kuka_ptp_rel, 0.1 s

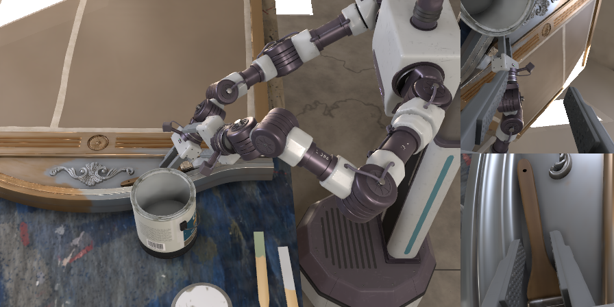R joints 58 -5 -56 44 -27 -34 -109, 739 121 43, 61 38 -69, 34 -92 -21, 30. L joints 99 61 -75 92 -64 14 2, 630 273 357, 53 -54 -66, 55 -37 75, 66. Torso joints 690. Camera 571 1236 1462, -2 -64 -77, -100 1 2

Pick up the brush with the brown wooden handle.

R: PTP_REL {A1 0.11, A2 -0.34, A3 -0.14, A4 -1.03, A5 0.34, A6 0.63, A7 -0.32}
R: GRIP(0.0)
